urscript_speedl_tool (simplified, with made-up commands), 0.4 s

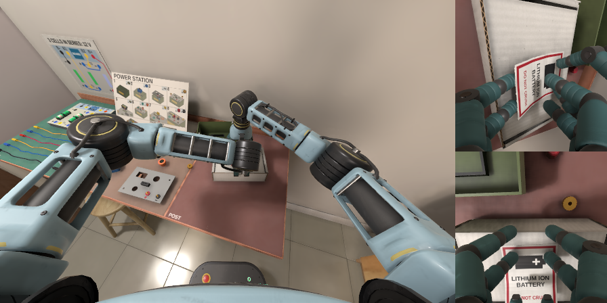R 50 487 438, 0 100 7, 100 0 -1, 32, tips 18 -24 131, 19 24 131, -19 24 131, -19 -24 131. L 50 474 352, 2 84 54, 0 -54 84, 30, tips 19 23 131, 19 -23 131, -19 -23 131, -19 23 131. Base. Camera 1368, 0 76 65, 100 0 0

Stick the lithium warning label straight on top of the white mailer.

right: speedl(in_tool([0.000, 0.000, 0.000, 0.00, 0.00, 0.00]), a=5)
right: rq_move(182)
right: set_thumb([0.000, 0.000, 0.000])
right: set_index([0.000, 0.000, 0.000])
right: set_middle([0.000, 0.003, 0.001])
right: set_ring([0.000, 0.000, 0.000])
left: speedl(in_tool([0.011, -0.033, -0.054, 0.00, 0.00, 0.00]), a=5)
left: rq_move(155)
left: set_thumb([0.000, 0.018, -0.003])
left: set_index([0.000, -0.018, 0.000])
left: set_middle([0.000, -0.018, 0.000])
left: set_ring([0.000, 0.017, -0.002])
set_base([0.000, 0.000, 0.000])
